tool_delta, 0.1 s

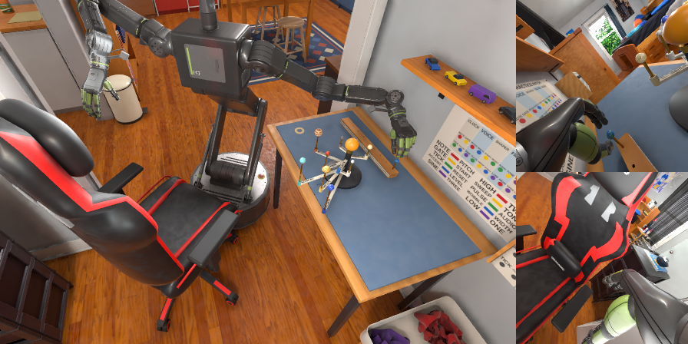R -576 614 900, 0 100 0, -30 0 -95, 96, tips 15 -12 123, 21 106 124, 4 106 125, -13 107 122, -28 104 102. L 561 790 820, 5 91 -41, -8 41 91, 28, tips 15 -25 124, 23 -68 126, 6 -68 125, -9 -40 66, -22 -39 60. Base. Camera 1604, 0 74 67, 100 1 0

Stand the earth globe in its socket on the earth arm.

R500500500t500500500 L500500501t500500500i500500500m500500500r500500500l500500500 B500500500
